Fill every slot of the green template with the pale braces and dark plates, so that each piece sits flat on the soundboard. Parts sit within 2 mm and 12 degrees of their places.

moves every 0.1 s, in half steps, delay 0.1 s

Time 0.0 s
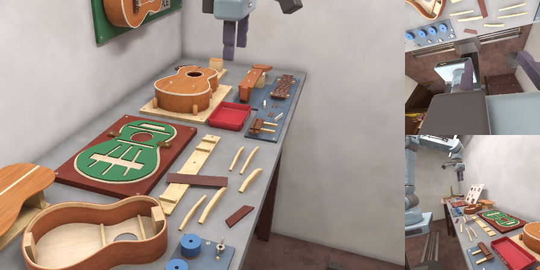C530 R511547394500600501533499594072e566481337

hold
B500496500
B500484500
B500469500
B500456500
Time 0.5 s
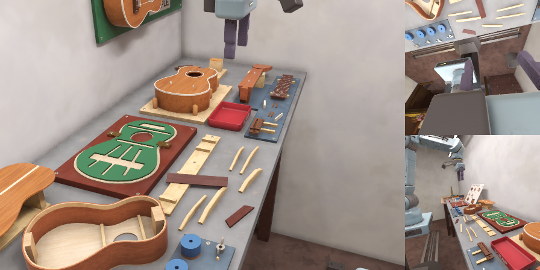C530 R512547398500600501533499594072e567481340

B500448500
B500445500
B500446500
B500452500
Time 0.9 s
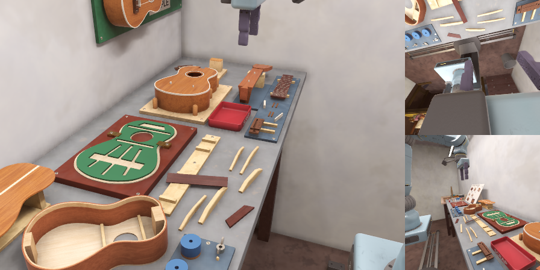C530 R519547419500600501533499594072e574481360

B500462500
B500477500
B500491500
hold
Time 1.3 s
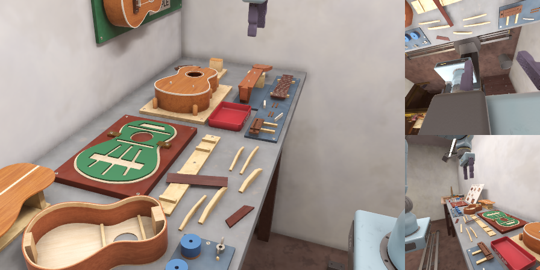C530 R524547434500600501533500594072e580481376

hold
hold
hold
hold
R501506498500496500460
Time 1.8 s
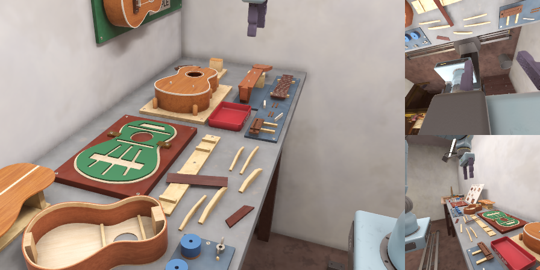C530 R524547433500600501533499594072e580481376

R502514496500492500460
R503534490500480500460
R503556484500468500460
R507574477500454500471
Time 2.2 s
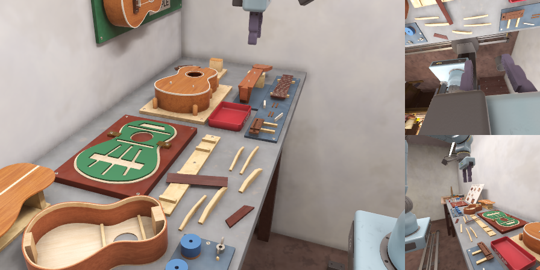C530 R525552431500600501522499597041e580481376

R509584473500446500500
R509588473500442500500
R507586472500442500500
R508586470500442500500
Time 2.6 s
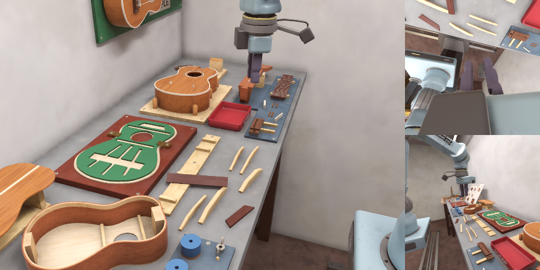C530 R526571426500600501481499598019e579481377

R508586470500442500500
R507588472500442500500
R509588473500442500500
R509586473500446500500
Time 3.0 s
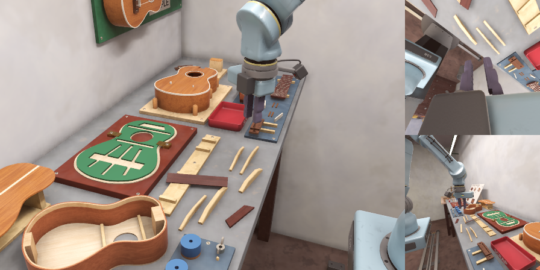C530 R528590419500600501440500580019e574483381

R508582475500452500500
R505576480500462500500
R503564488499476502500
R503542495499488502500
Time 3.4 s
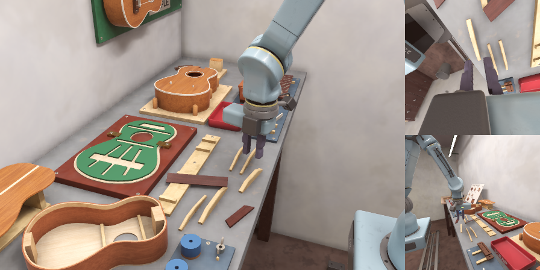C530 R529608415500600500417500556019e566488389

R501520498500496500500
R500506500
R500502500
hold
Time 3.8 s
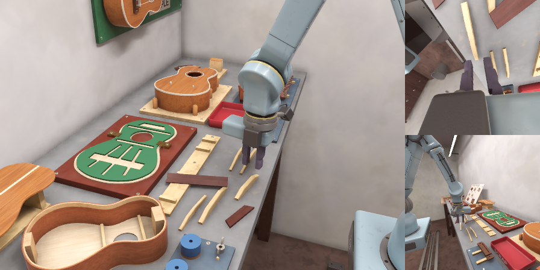C530 R529612414500600500415500553019e562491393

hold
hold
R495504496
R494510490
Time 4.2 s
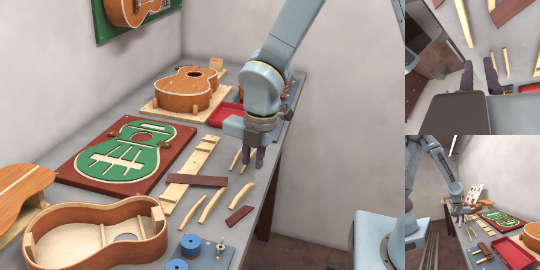C530 R529612414500600500415500553019e562491393

R491518487
R491524487502500501500
R492526489
R496526494
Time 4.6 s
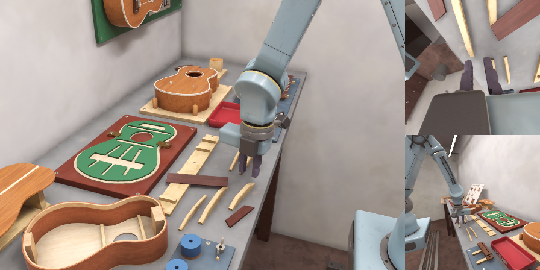C530 R527617411500600501415499553019e559492393

R499520497
R500512500
hold
hold
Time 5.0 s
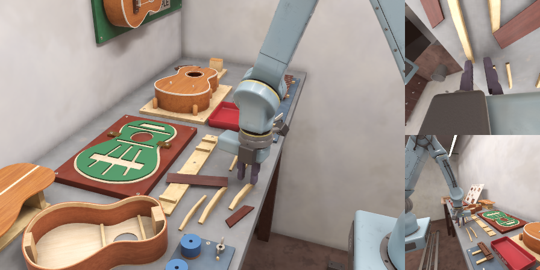C530 R527620411500600501415499553019e555495394

R500494500
R500482500
R500472500
R500468500
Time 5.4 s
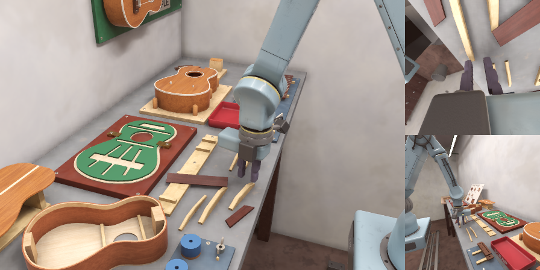C530 R527617411500600501415499553019e556494394

R500474500
R500482500
hold
hold
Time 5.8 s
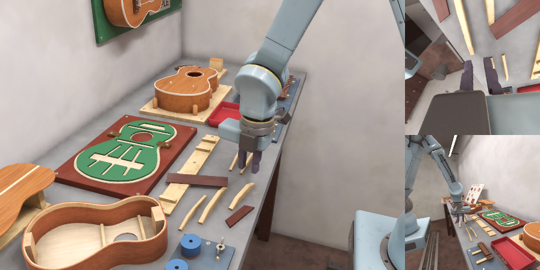C530 R527613411500600501415499553019e561491391

hold
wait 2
R497500496
R494502488501502503500
R488502474504502506500
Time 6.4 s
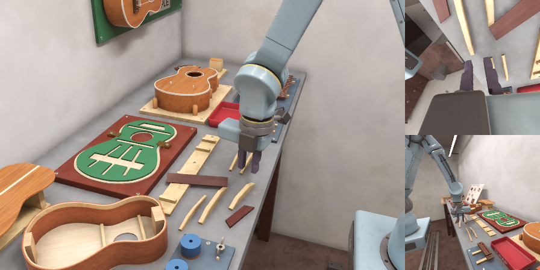C530 R526613410499600501416499554019e561491391

R482504463505504507500
R481508460504504506500
R484512468504502506500
R493510483
